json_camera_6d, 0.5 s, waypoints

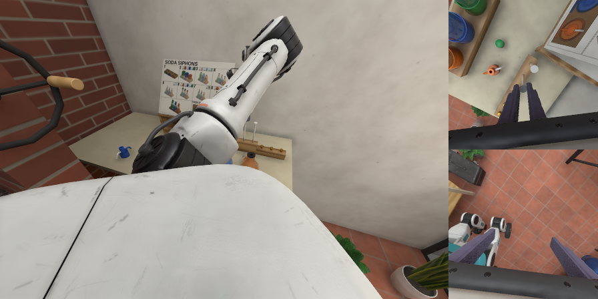R 257 428 -165, 0 78 62, 19 61 -77, 128. L 106 -156 734, 1 78 62, -34 -58 74, 17. Base. Head 79 38. Camera 532, 0 -78 -62
{"right": {"position": [0.257, 0.428, -0.165], "rotation": [0.982, -0.118, 0.149, 0.190, 0.609, -0.770], "gripper": 0.128}, "left": {"position": [0.106, -0.156, 0.734], "rotation": [-0.941, 0.215, -0.261, -0.338, -0.584, 0.738], "gripper": 0.017}, "base": [0.000, 0.000, 0.000], "head": [1.380, 0.669]}

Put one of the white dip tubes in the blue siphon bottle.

{"right": {"position": [0.257, 0.429, -0.165], "rotation": [0.982, -0.118, 0.149, 0.190, 0.610, -0.770], "gripper": 0.128}, "left": {"position": [0.084, -0.195, 0.642], "rotation": [-0.941, 0.215, -0.261, -0.338, -0.584, 0.738], "gripper": 0.007}, "base": [0.000, 0.000, 0.000], "head": [1.380, 0.669]}
